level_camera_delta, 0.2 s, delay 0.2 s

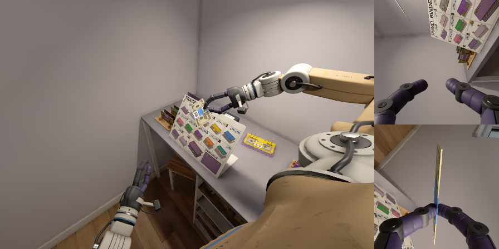R 81 307 485, -87 48 13, -49 -87 -10, 0, tips 0 -6 144, 0 5 146. L -144 440 301, 14 -1 99, 0 100 1, 24, tips 0 21 146, 0 -20 146. Base. Head -40 39. Camera 669, 0 63 78, 100 0 0

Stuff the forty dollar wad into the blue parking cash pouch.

R391562502495477524500t500528480i500458466 L502500514499500500500i500500500 B500500500 E501500
